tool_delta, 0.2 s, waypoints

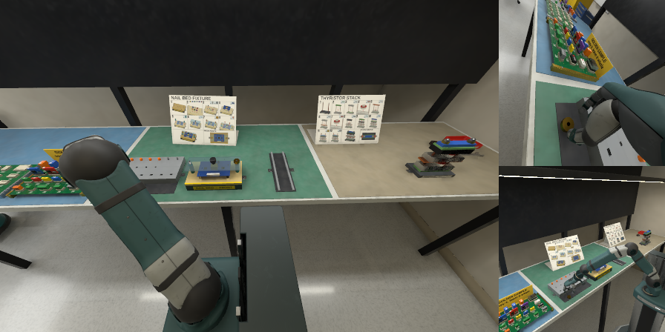R -618 593 507, 0 100 0, -74 0 67, 22, tips 15 21 124, 15 73 126, 7 44 74. Base. Head -92 43. Camera 648, 0 68 73, 100 0 0

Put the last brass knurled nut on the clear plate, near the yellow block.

R501500508500500500499t500500500i500500500m500500500 B500500500
